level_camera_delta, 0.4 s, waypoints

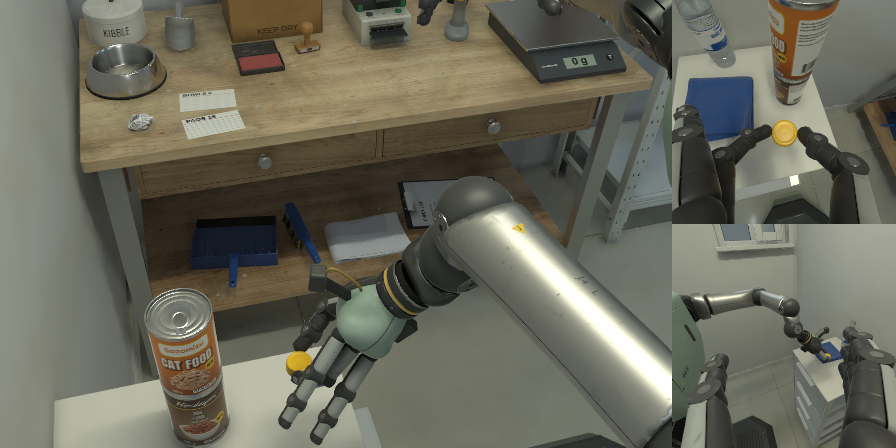R 182 389 821, -9 20 -98, -100 0 9, 126, tips 0 -75 145, 23 74 147, 0 74 147, -23 74 147. L -34 694 529, -68 73 -1, 1 2 100, 28, tips 0 25 145, 23 -95 136, 0 -21 147, -23 -93 137. Camera 846, 0 67 74, 100 -1 0

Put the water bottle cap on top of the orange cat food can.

R500500501500500500500 L466418506500503499485t500497500i500500500m500505498r500498498
